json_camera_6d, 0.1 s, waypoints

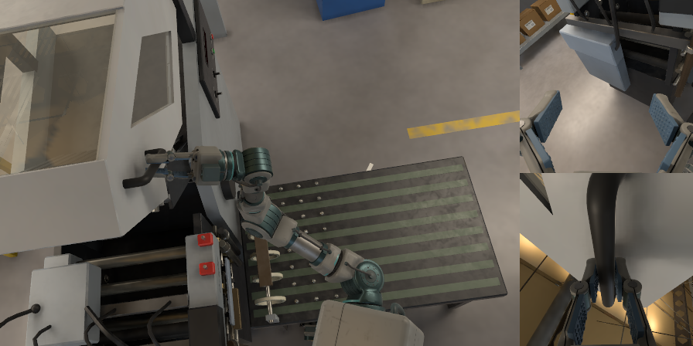R -214 -14 925, -94 1 -33, -12 92 37, 17. L -98 822 1294, -67 -30 68, 72 -52 47, 96. Base. Camera 1919, -13 -39 -91
{"right": {"position": [-0.214, -0.014, 0.925], "rotation": [-0.308, -0.392, 0.867, -0.124, 0.920, 0.372], "gripper": 0.017}, "left": {"position": [-0.098, 0.822, 1.294], "rotation": [-0.212, -0.801, -0.559, 0.715, -0.517, 0.470], "gripper": 0.096}, "base": [0.000, 0.000, 0.000]}

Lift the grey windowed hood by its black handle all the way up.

{"right": {"position": [-0.220, -0.025, 0.908], "rotation": [-0.313, -0.377, 0.872, -0.134, 0.926, 0.352], "gripper": 0.000}, "left": {"position": [-0.098, 0.823, 1.294], "rotation": [-0.212, -0.801, -0.560, 0.716, -0.517, 0.470], "gripper": 0.096}, "base": [0.000, 0.000, 0.000]}
